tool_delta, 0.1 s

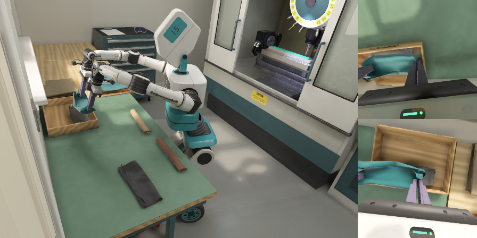R -556 702 1394, -24 96 -15, -50 1 86, 7. L -457 703 1226, -31 95 -3, 48 13 -87, 4. Base. Camera 837, 4 51 86, 100 -8 0

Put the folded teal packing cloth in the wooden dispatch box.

R508529508500500500498 L491472511501498500501 B500500500
